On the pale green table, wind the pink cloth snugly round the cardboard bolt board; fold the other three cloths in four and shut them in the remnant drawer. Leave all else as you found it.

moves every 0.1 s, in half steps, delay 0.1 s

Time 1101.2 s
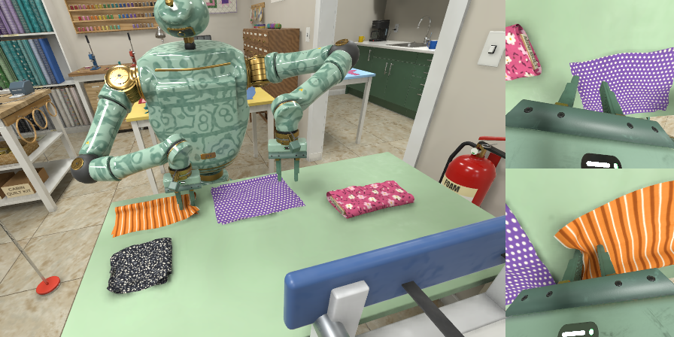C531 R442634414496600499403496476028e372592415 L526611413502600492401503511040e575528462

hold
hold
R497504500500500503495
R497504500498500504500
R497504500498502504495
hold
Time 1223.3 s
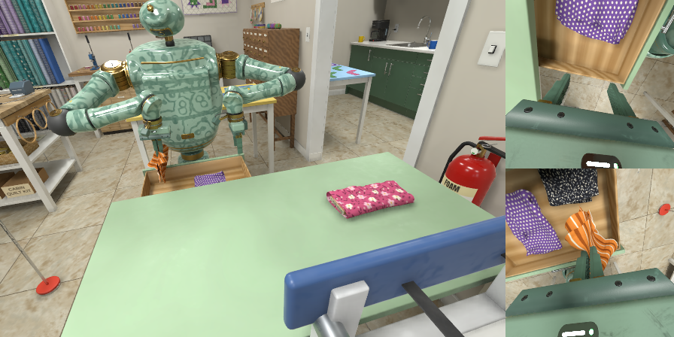C531 R403615477492599506403494476004e338568454 L483619491500600500476500597069e546556524

R499508506
L500500500
hold
hold
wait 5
R505518503501500502500
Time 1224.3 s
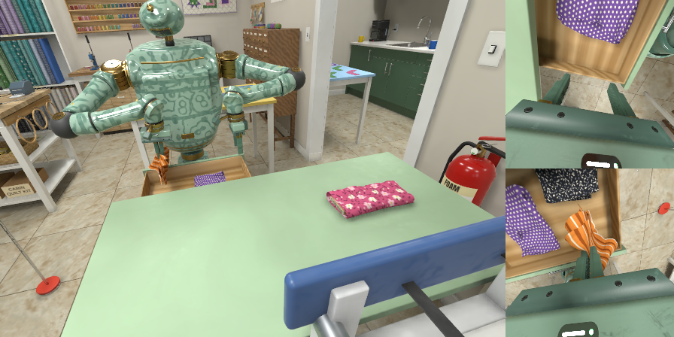C531 R403618478491599506403493476004e338570455 L483619491500600500476500597069e547556524

R509538505503500503500
R508542504502500506500
R504538502501500507500
R501536502499500511500
R500534503499500514500
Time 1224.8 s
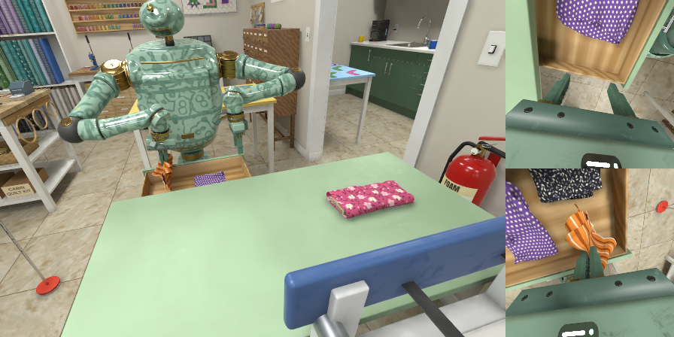C531 R405628479486599508404488476004e342576457 L483619491500600500476500597069e547556524

R501530502499500514500e527514501
R503526503497500513500
R509522505497500513500
R517520504499500511500
R521518506499500511500
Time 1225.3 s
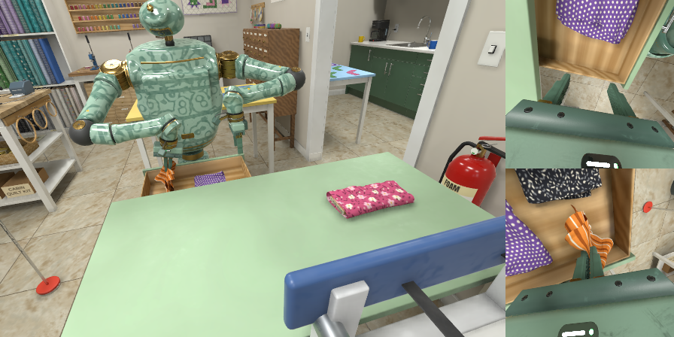C531 R406635479473596506406475477004e350578456 L483619491500600500476500597069e546556524

R522518508499500511500
R522518508498502510500
R521520506498502510500
R518522506499500511500
R517522504498500510500
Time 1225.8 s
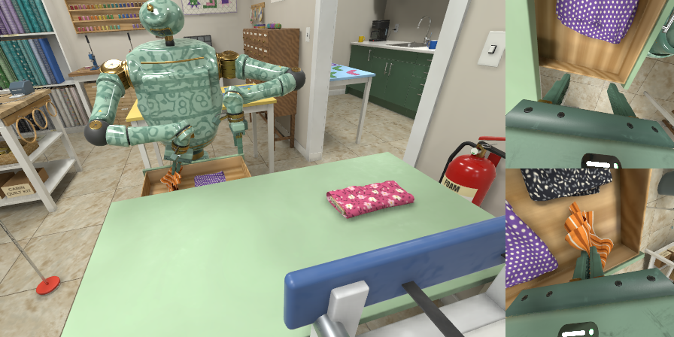C531 R412641481463593505409465478004e363580457 L483619491500600500476500597069e547556524

R515520506496500511500e536514512
R515520506496500511500e537514513
R515522506498500510500
R515522506498498510500
R508512504
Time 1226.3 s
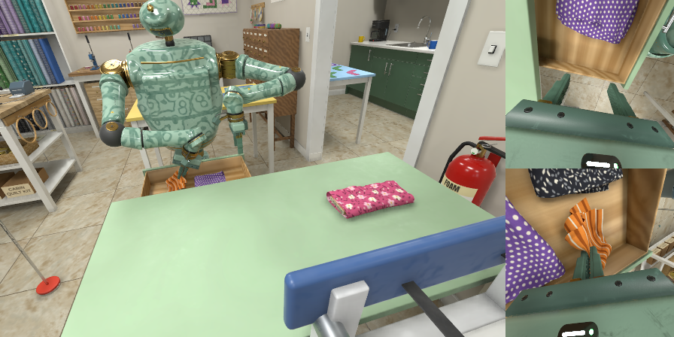C531 R417647482453588503414454479004e374582460 L483619491500600500476500597069e547556524

hold
R500500500
hold
hold
R511506504498500504500
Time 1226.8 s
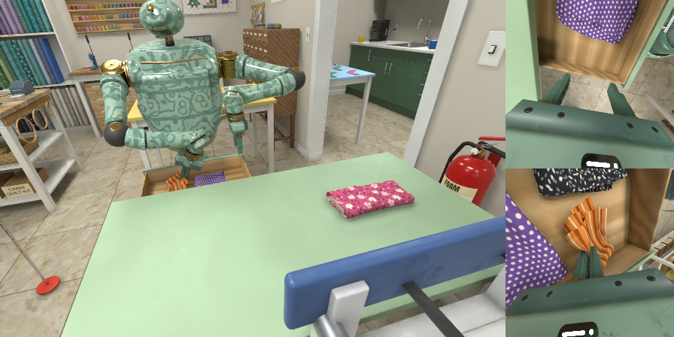C531 R418649483452588502414453478004e377583461 L483619491500600500476500597069e547556524

R521512506498500507500
R524516506498500510500
R519516505498500510500
R514516504498500507500
R509514505498500507500
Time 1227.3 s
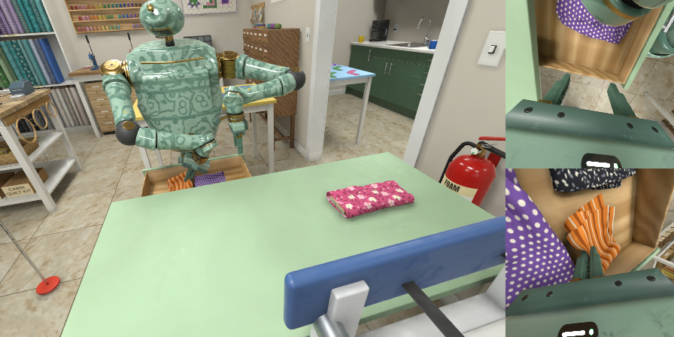C531 R423652484445584501418446480004e385584465 L483619491500600500476500597069e547556524

R508516504496500508500
R504516502496500508500
R501508502
hold
hold
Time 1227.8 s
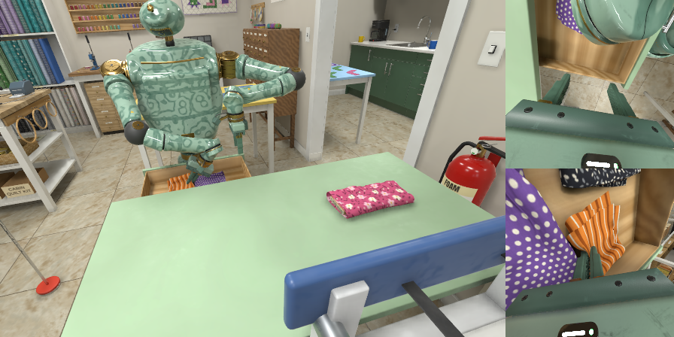C531 R424656484440580499421441481004e391586469 L483619491500600500476500597069e547556524

hold
R492500499
R485500497
R481500495
R481500495
R481500495
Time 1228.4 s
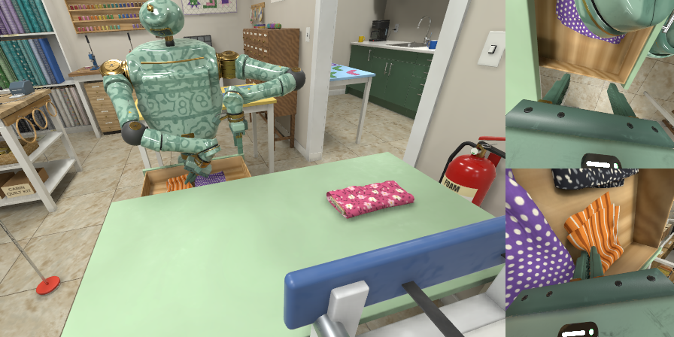C531 R421656484440580499421441481004e388586467 L483619491500600500476500597069e547556524

R481500495e490490488
R481500495
R483500496
hold
R496498501
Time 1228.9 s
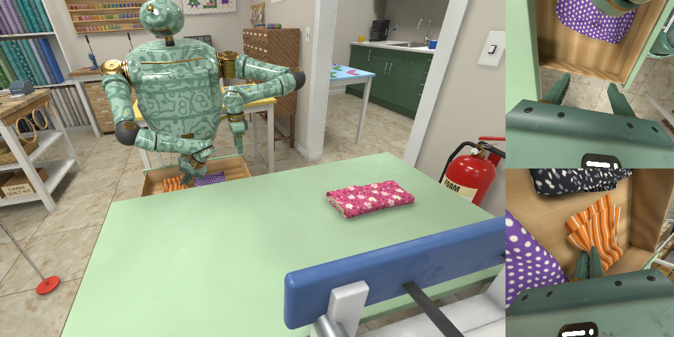C531 R416656482440580499421441481004e384584464 L483619491500600500476500597069e547556524

hold
hold
R503494500500500500520
R504490502
hold
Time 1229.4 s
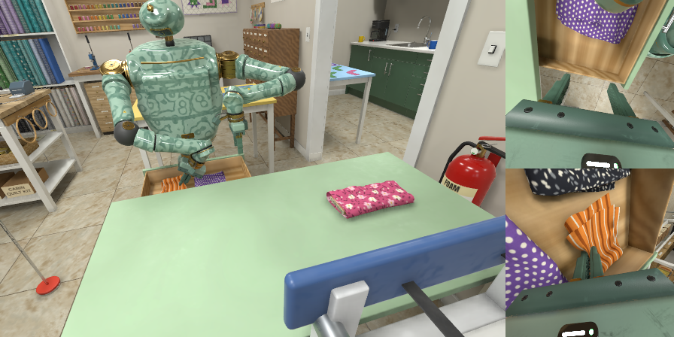C531 R416656482440580499421441481012e384584464 L483619491500600500476500597069e547556524

R500498500
hold
hold
R514488501
R527476504
R527472504
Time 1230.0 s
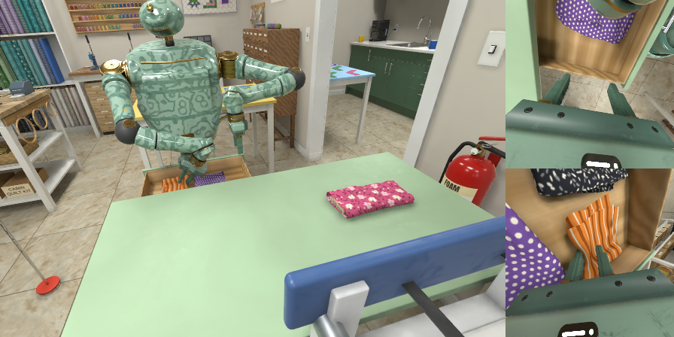C531 R418653482440580499421441481024e386582464 L483619491500600500476500597069e547556524

R521474501
R514474499502500499500
R507472496501500494500
R502474496500500484500
R501474494502498475500e447500477
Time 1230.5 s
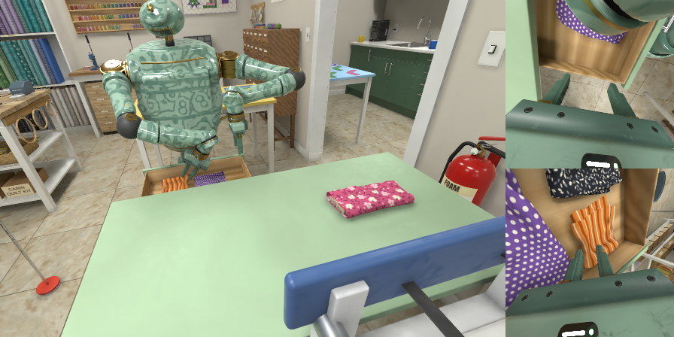C531 R423646482443582499419444481024e390576462 L483619491500600500476500597069e547556524

R494474492504498471500
R488474492503498469500
R484474490501498470500
R477472488501498470500
R470472486501498470500
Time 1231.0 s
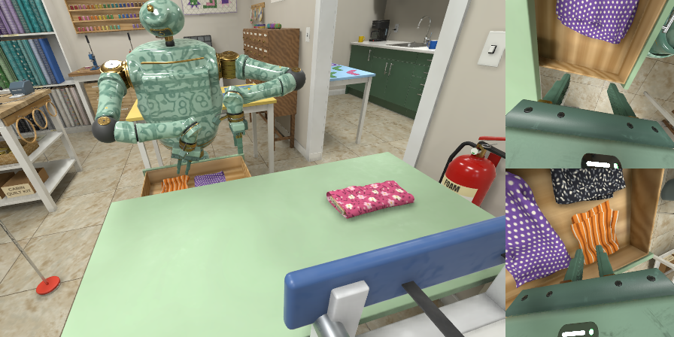C531 R420639480469595501407470477024e371577456 L483619491500600500476500597069e547556524

R467472486503498472500e406512505
R478482492502500483500
hold
hold
hold
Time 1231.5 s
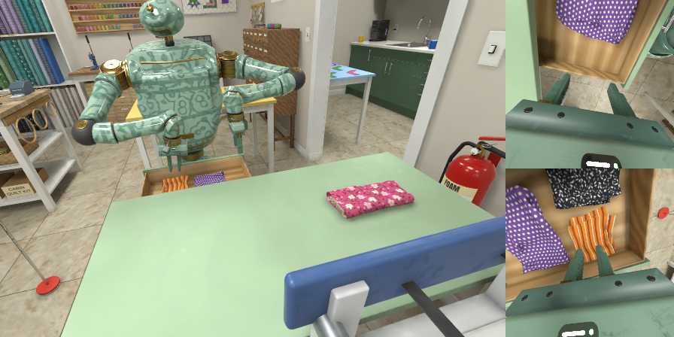C531 R415634477486599502404486477024e353578456 L483619491500600500476500597069e547556524

R507502489495500488495 L477514501498500507495
R513504479488500476500 L455530499497500513500
R516506476487500472495 L446538498497500515495
R519506476487502472500 L449538498496500517500
R519508476487502472495 L453540497494500515495
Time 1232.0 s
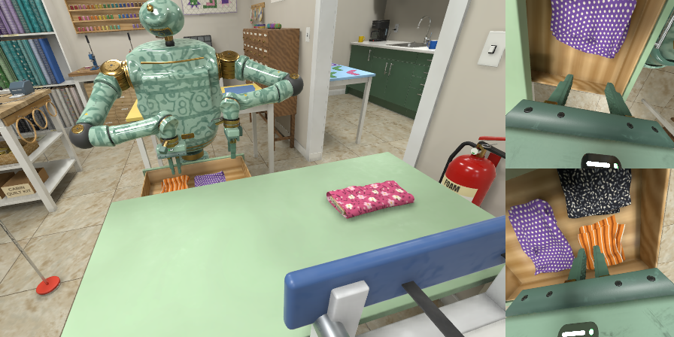C531 R418635473503600494403501477015e347583459 L474626490491600498476499597059e544562522

R519510479487500472500 L455540499496500514500
R519512479485500473497 L456542497497500515500
R522512479485502473500 L458544496496500517500
R523516481487504472497 L461548496496500514500
R523522481487506472500 L462550498496500511500
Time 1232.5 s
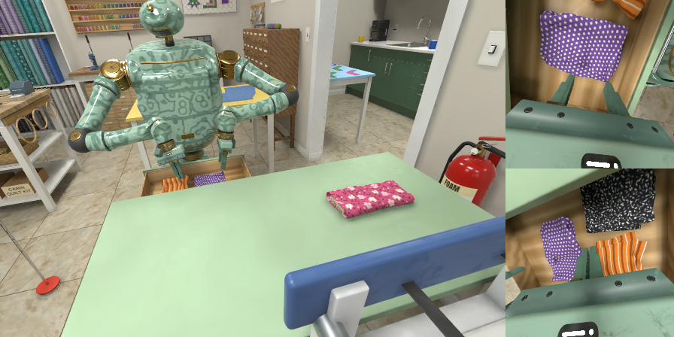C531 R424638467528594482406524477000e337590467 L461638489477597495476500597054e540573522

R526532481487506475500 L462552498498500510500
R527540483487506475500 L463554497498500510500
R525538487488506473500 L472550497496500508500
R522534489488506476500 L480544498496500508500
R519528495493504485500 L489534499
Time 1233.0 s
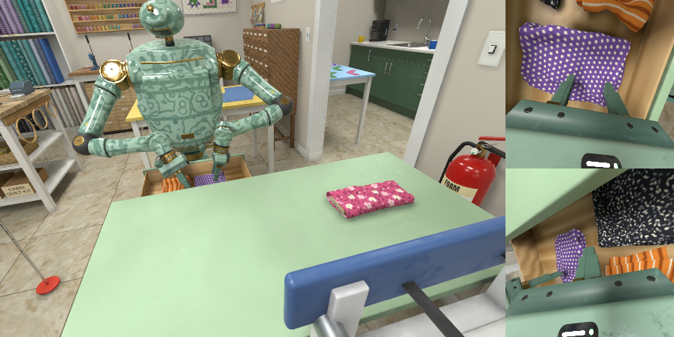C531 R431647462548582470413544479000e332598477 L452653488468595493476500597054e534584522

R514524499 L496528498
R510520500 L497522500
R508516501 L497514500
L498508501
R501502502
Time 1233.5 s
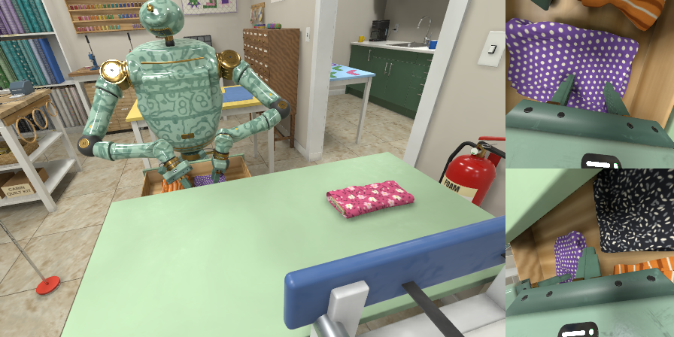C531 R435653461551579468414547479000e334601480 L451659488467594492476500597054e531588523

hold
hold
R510506500
R517514499
R519514498
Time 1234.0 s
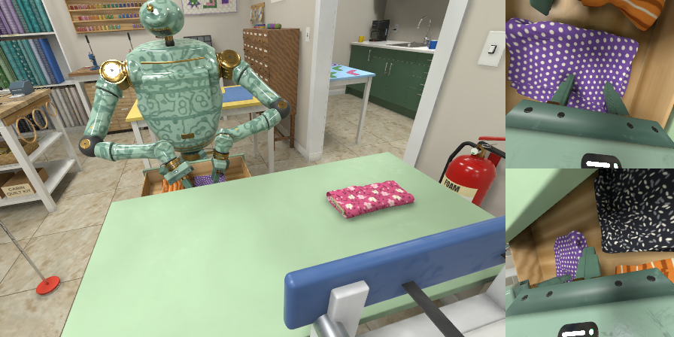C531 R436654461552579468414547479000e335602480 L451659488467594492476500597054e532588523

R518510500
R517506502
R517502504
R514502501
R513502503
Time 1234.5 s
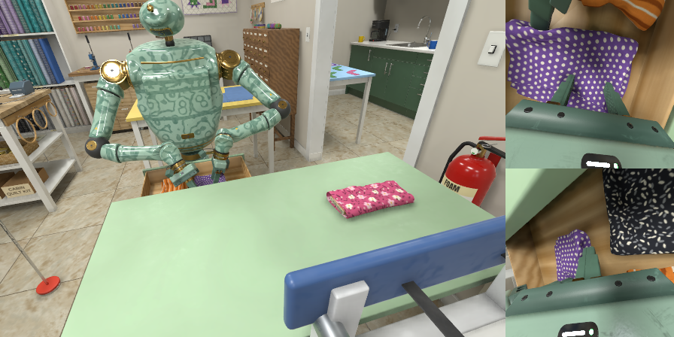C531 R441656461551579468414547479000e340604481 L451659488467594492476500597054e531588523

R510502502
R507504502
hold
hold
R500500500
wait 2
R502502499
R502504496
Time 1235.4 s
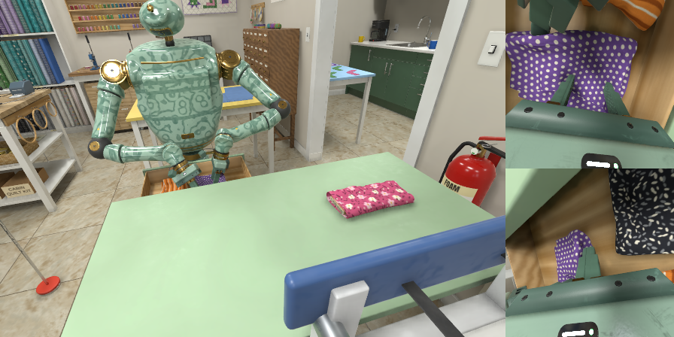C531 R443657462552579468414547479000e342605481 L451659488467594492476500597054e531588523

R501504492
R500504484 L500504500
R501504479
R501504479
R502504480
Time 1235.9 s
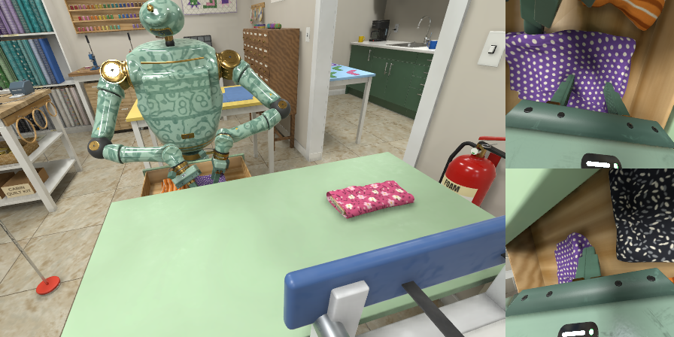C531 R443657459552579468414547479000e343604480 L451659488467594492476500597054e531588523

R502502480
R504502476
R504502476e507490486
R502502477e504490486
R501502479e504492489
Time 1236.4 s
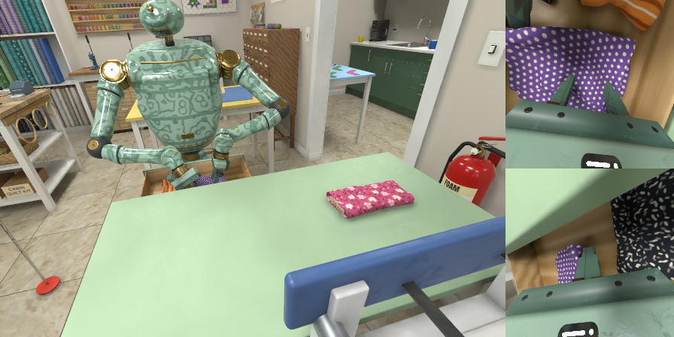C531 R444657454552579468414547479000e344603477 L451659488467594492476500597054e531588523

R503502479
R503502479
R501502486
hold
hold
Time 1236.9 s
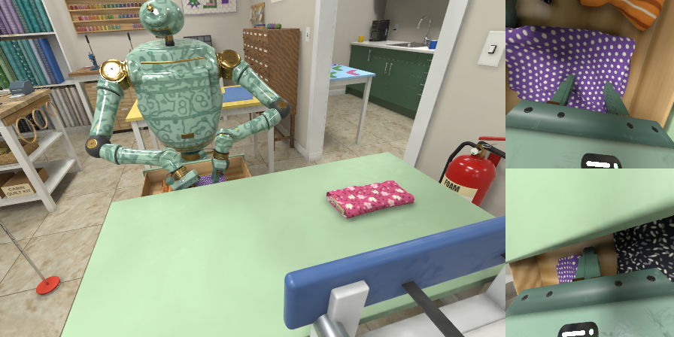C531 R444657449551580468414547479000e345601475 L451659488467594492476500597054e531588523

R494488502 L507488505500500500493
R485474507 L512474505
R479468512 L510466502502494499500
R472470513 L507464502503488497500
R464468509 L503464497506480495500
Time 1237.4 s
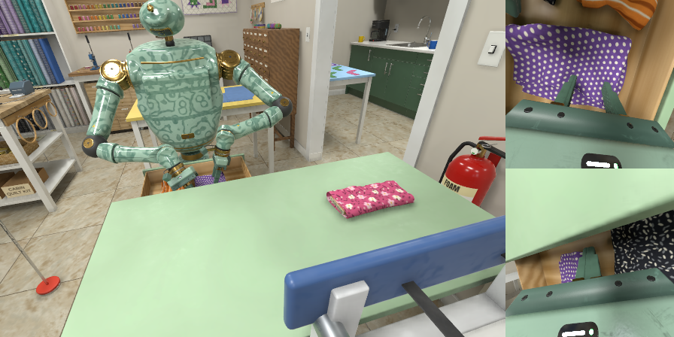C531 R441653450551579468414547479000e341600475 L453654488467594492474499597047e534585524

R455468509 L502464493511470491500
R448470506 L498464491512466490500
R445472506e444472502 L497466490512466490500
R448476506e447470502 L498472488512466490500
R451482504e453474505 L497480487511468491500
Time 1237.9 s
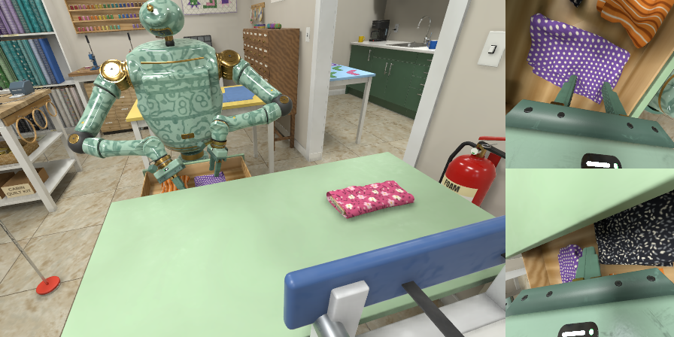C531 R428645452552579468414547479000e328594476 L453645486477597493449494586047e532582518

R459488503 L494490487509466492500
R464492504 L491496486508464491500
R468496503 L489500483506464492500
R470498501 L486502483505464493500
R473498502 L485500482505464493500
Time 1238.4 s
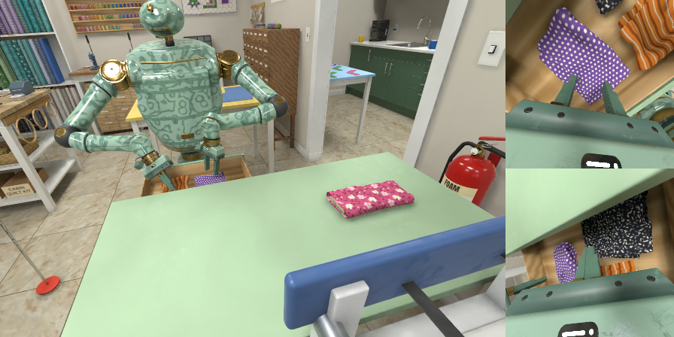C531 R417641453552579468414547479000e317589478 L451642482487599496423492564047e527581509

R476498502 L482500481506466495500
R477498501 L482502481506466495500
R483498501 L482502481505464493500
R486498501 L483500480505464493500
R488498502 L483500483503464495500
